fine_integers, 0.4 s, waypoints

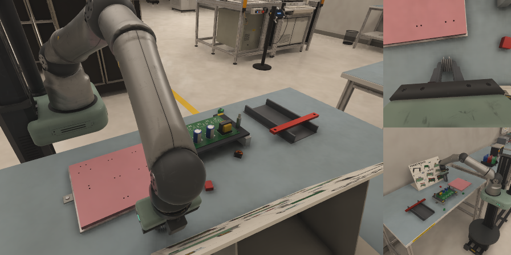R 135 -577 16, 1 34 -94, 100 -4 0, 23. Base. Camera 31 -851 460, 43 70 -56, 86 -51 2
13468,-57676,1565,-20718,-19946,-3613,2325,0,0,0

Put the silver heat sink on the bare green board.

13470,-57677,3966,-20719,-19957,-3594,1677,15,0,0
